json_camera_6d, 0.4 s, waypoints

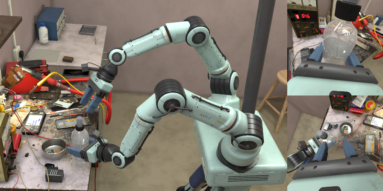R -214 39 1312, -53 83 19, -51 -49 71, 50. L -258 194 1342, -83 -11 54, 53 -41 74, 66. Camera 1758, 8 -85 -53
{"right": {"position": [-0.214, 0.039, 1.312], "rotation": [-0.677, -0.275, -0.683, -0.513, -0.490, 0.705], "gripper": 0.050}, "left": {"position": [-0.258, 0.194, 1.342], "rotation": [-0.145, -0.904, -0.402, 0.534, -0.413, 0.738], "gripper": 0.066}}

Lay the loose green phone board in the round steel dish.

{"right": {"position": [-0.199, 0.028, 1.299], "rotation": [-0.668, -0.261, -0.696, -0.537, -0.478, 0.695], "gripper": 0.050}, "left": {"position": [-0.257, 0.185, 1.381], "rotation": [-0.146, -0.904, -0.402, 0.533, -0.415, 0.738], "gripper": 0.056}}
